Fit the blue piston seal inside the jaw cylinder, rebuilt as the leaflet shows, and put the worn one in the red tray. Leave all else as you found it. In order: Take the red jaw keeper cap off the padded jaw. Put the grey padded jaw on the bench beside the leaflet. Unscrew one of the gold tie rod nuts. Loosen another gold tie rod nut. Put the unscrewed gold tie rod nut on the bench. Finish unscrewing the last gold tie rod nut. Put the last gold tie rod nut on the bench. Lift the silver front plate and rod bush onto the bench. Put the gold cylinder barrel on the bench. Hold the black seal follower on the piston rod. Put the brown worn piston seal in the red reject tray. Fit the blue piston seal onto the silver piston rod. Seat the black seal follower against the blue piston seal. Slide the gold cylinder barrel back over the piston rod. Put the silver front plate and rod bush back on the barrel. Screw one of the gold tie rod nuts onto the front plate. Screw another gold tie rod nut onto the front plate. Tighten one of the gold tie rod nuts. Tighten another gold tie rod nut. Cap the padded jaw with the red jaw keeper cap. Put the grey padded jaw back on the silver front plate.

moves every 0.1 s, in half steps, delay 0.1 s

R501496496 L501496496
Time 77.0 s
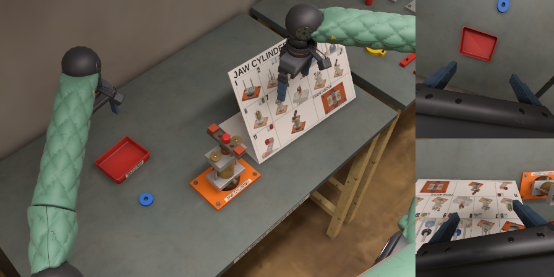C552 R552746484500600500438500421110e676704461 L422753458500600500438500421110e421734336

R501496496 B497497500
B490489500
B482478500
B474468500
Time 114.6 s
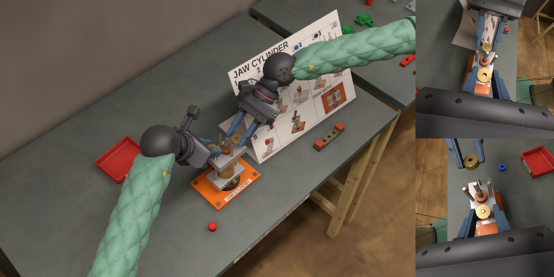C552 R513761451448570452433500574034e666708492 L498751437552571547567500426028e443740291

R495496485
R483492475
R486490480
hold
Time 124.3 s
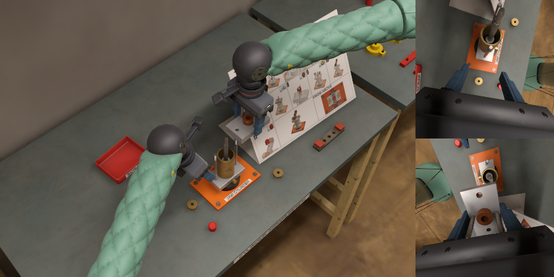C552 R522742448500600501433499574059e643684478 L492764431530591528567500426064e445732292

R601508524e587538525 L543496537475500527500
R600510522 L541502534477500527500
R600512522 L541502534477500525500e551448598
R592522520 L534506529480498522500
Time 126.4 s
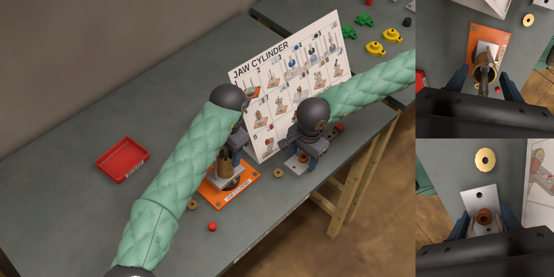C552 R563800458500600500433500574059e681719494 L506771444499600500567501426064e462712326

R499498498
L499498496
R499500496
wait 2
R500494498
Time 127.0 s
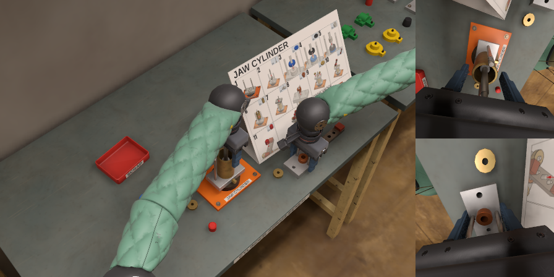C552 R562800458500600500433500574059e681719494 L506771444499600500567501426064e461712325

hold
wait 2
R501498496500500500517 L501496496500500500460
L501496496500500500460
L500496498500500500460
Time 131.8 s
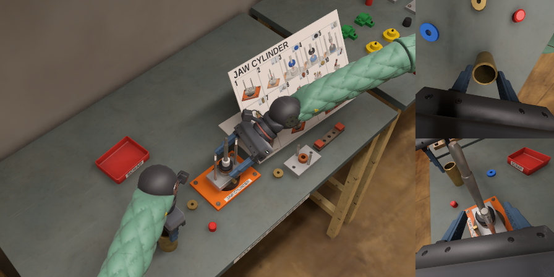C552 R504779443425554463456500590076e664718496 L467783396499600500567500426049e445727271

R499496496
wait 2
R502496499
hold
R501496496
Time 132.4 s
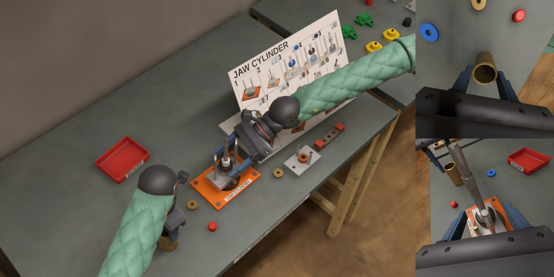C552 R504779443425554463456500590076e664718496 L467783396499600500567500426049e445727271

L500494498
hold
hold
hold
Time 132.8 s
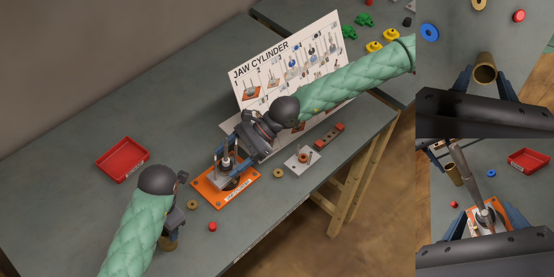C552 R504779443425555463456500590076e664718496 L467783396499600500567500426049e445727271

R500496498500500500460 L501498496500500500514
R500496498500500500460 L501498496500500500512
R501498496500500500460
R501498496500500500460
R501498496500500500460 L500498498
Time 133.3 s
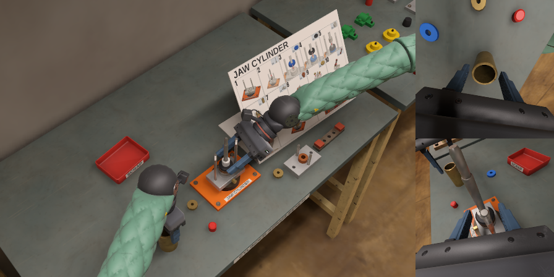C552 R504779443425554463456500590044e664718496 L467783396499600500567500426061e445727271

R500496498500500500490
R500492498500500500490 L500494498
R501478496500500500490 L500478498
R501458496 L502460500502500499500
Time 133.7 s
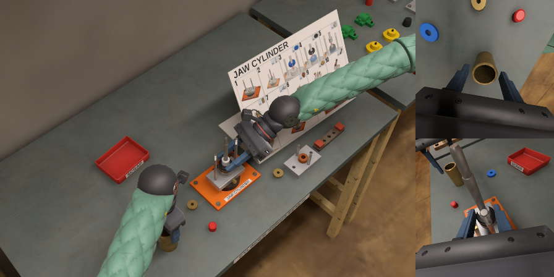C552 R504778443425554463456500590037e665718496 L467782396500600500567500426061e445726271

R501434496 L507450506505500495500
R501418496 L513454515508500492500
R501404496e501486494 L521466532513500487500
R501396496e499484494 L529482544517500481500
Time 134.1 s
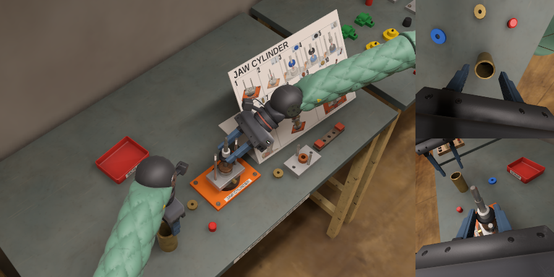C552 R504764443425554463456500590037e667714494 L469773399504600504567501426061e446725272

R501402496e497482493 L533490553522500476500
R501416496e495486495 L534494557524500475500
R506436499 L538496558525500473500
R513452507 L539494559525500473500e490544526
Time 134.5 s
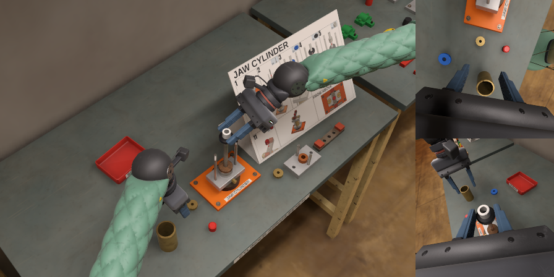C552 R504744443425555463456500590037e670710492 L476771411521596520567500426061e444732277

R523472516 L539496559525500473500e491542529
R533488526 L540498557524500475500
R546498540 L543500553524500475500
R555502546 L545502552525500473500
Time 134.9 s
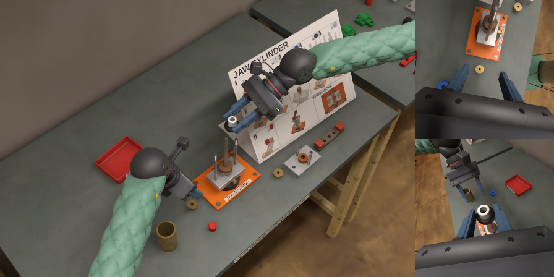C552 R509740447425554463456500590037e675712492 L484771422537587534567500426061e442738280

R558504549e548552507 L548506548527500474500
R553504545e542550506 L551508545527500474500
R543504535 L553510545525500473500
R528502521 L549514543522500476500
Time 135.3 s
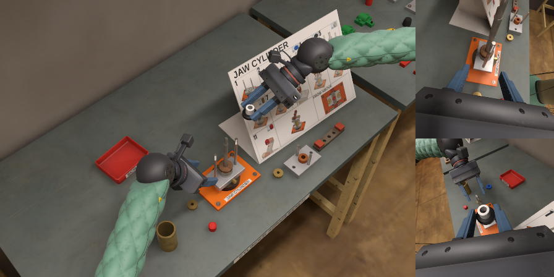C552 R522741459425554463456500590037e690725493 L495773435554568550567501426061e441755286

R514500510 L546522540519500482500e500558533
L541526534513500487500
L535528527
L521524517
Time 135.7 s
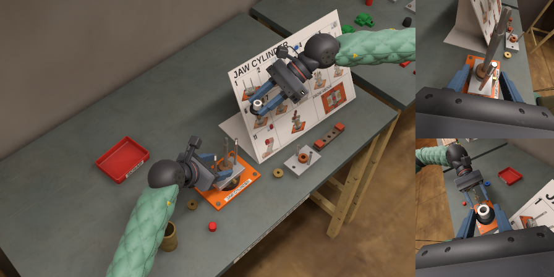C552 R525742461425554463456500590037e691726493 L505778444562555556567500426061e441764292

L511512507
hold
hold
hold
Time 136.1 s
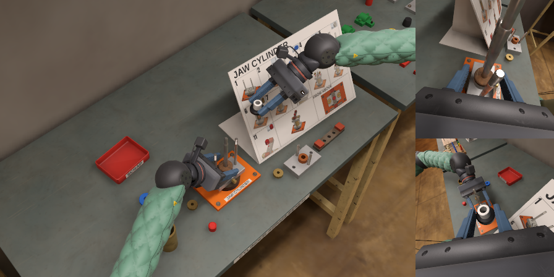C552 R525742461425554463456500590037e691726493 L507781446562555557567501426061e441764293

hold
L500496498500500500460
L500496498500500500460
L500496498500500500460
L501498496500500500460
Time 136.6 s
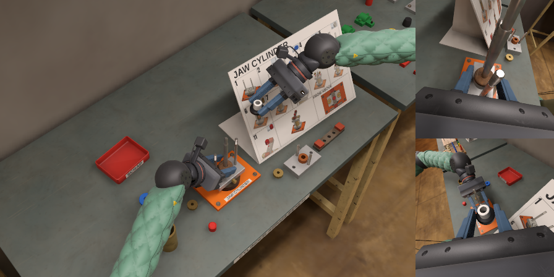C552 R525742461425554463456500590037e691726493 L507781446562555556567500426039e441764293

L501498496500500500490
L500496498500500500490
L500492498500500500490
L500474498
L501452496
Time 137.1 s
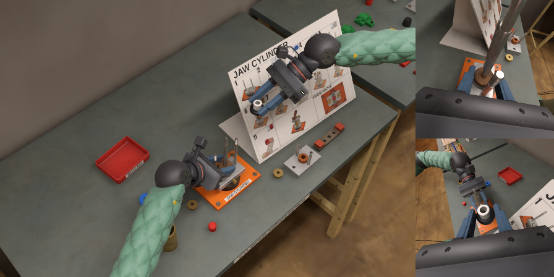C552 R525742461425554463456500590037e691726493 L507780446562555556567500426038e441764293

L501422496
L501402496
L501392496e505454515
L503390497e506448516
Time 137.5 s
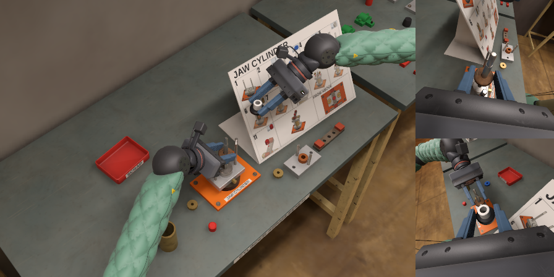C552 R525742461425554463456500590037e691726493 L507763445562555556567500426038e441757294

L500396498
L499412498
L490438500
L476466505
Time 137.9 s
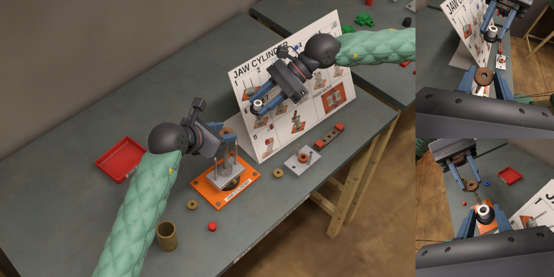C552 R525742461425554463456500590037e691726493 L506742446562555556567500426038e443745296

L457496508500500502500
L440516512
L422532518500500502500e500524518
L411538522497500503500e501526523
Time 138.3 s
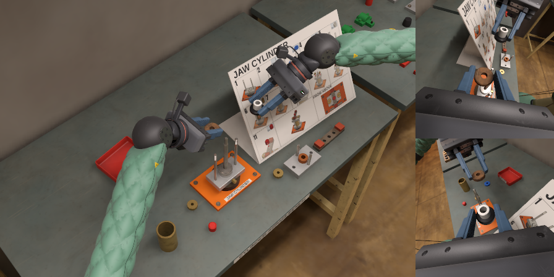C552 R525742461425554463456500590037e691726493 L496744448561556556567500426038e443747297

L405540520e501530529
L404542522497498503500e503528532
L404544522497498503500
L406542523497500503500
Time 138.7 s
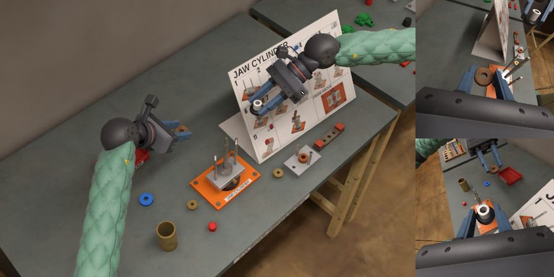C552 R525742461425554463456500590037e691726493 L476753454560558555567500426038e443752300

L407542521499500504500
L406540523499498506500
L406540523497498505500
L407540521
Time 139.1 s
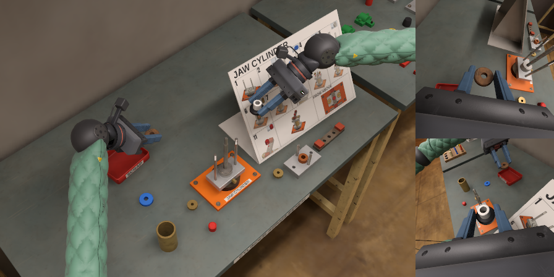C552 R525742461425554463456500590037e692726493 L452764460558561553567500426038e445757309

L415542521497500503500e518514562
L422546518e518514562
L445550514499500504500e516518547
Re486498505 L466556506499498504500e512524536
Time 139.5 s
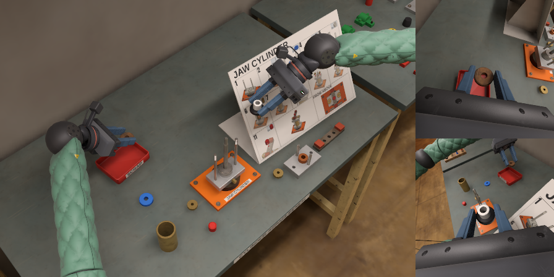C552 R525742462425554463456500590037e692725493 L436775465558563552567500426038e447760318

L484554500
R500498498 L494542499498500501500
L500516498
hold
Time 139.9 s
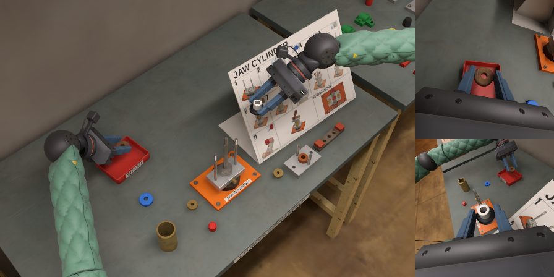C552 R525742461425554463456500590037e692726493 L434784466557564551567500426038e447763319

hold
hold
hold
L500500498
L500510498
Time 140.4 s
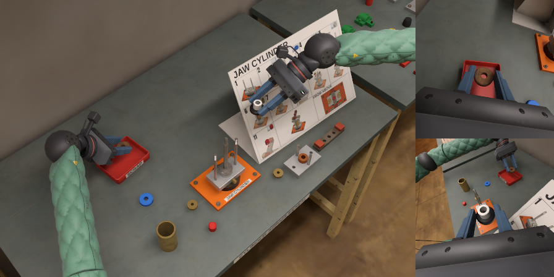C552 R525742461425554463456500590037e691726493 L434784465557565551567500426038e447764319

L501522496
L501536496
L499546496
L500540498
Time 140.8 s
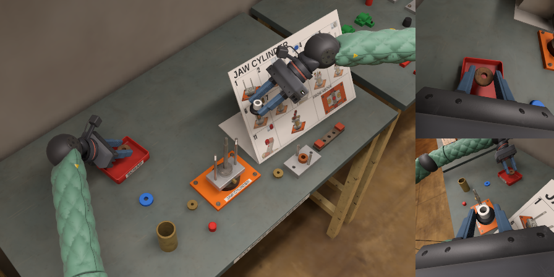C552 R525742461425554463456500590037e691726493 L434791465557565551567500426038e447768318

L500526498
L501512496
L501502496
hold
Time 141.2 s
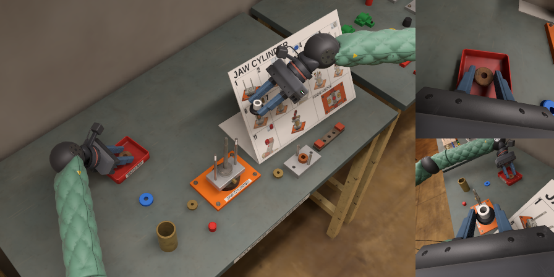C552 R525742461425554463456500590037e692726493 L434796465557565551567500426038e447770318

hold
L500496498500500500515
hold
L501496496
hold
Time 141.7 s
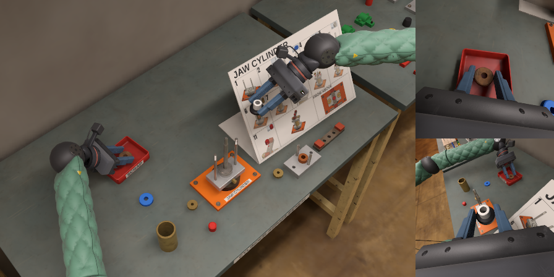C552 R525742461425554463456500590037e691726493 L434796466557565551567500426053e447770318

L501494496
L500476498
L501454496
L504438491502498500500
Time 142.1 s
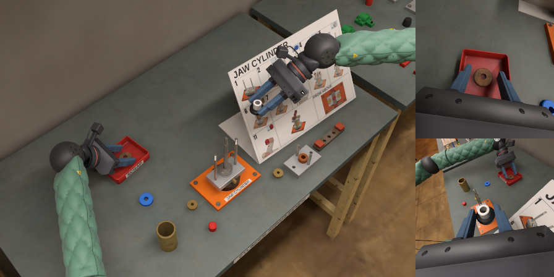C552 R525742461425554463456500590037e691726493 L434793465557564551567500426053e447768318

L508436483502496500500
L512446468502490499500
L518466451502486499500
L525482428505480497500e476502402
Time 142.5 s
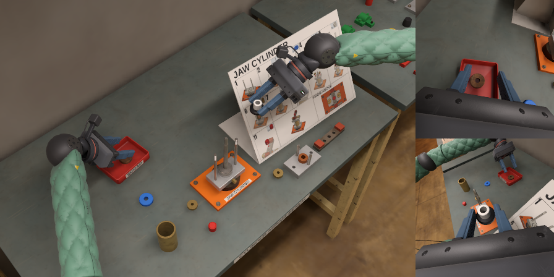C552 R525742461425554463456500590037e691726493 L436782461554564555571501430053e444764308

L533490413505474495500
L536494402505472495500
L540494403507472496500
L536498410507472497500
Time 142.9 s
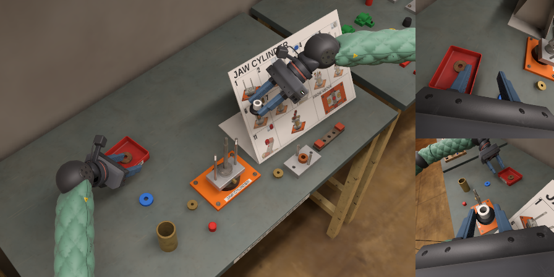C552 R525742461425554463456500590037e692726493 L443780442544560567583501445053e440764278

L531506421505474497500
L523522440505476495500
L516536461505480495500e504508448
L508546477503482497500
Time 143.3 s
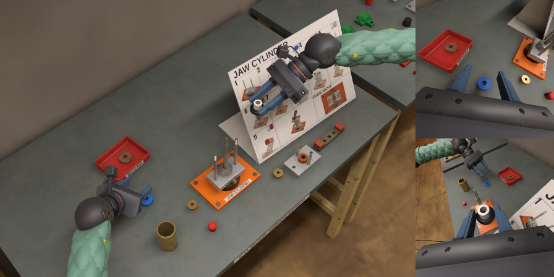C552 R525742461425554463456500590037e692726493 L448784428531556577592501462053e441763258

L502538490502486499500
L501526496
hold
hold
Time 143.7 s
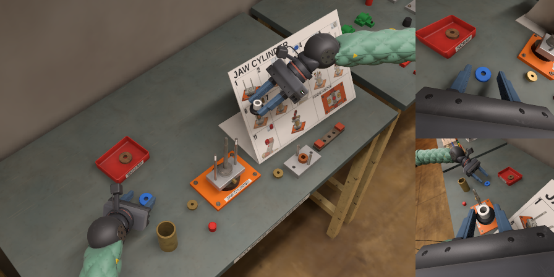C552 R525742461425554463456500590037e691726493 L449791426525555580595501469053e441764256

hold
L504510507
L508524516
L508530518
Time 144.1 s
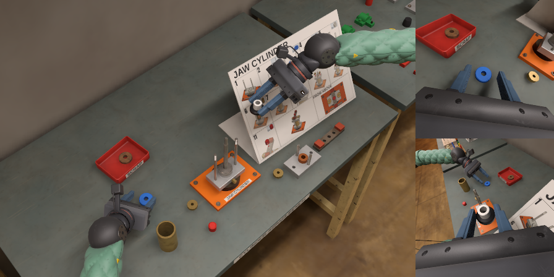C552 R525742461425554463456500590037e691726493 L450794428525555580595501469053e441765258

L506524516
L506514510
hold
hold
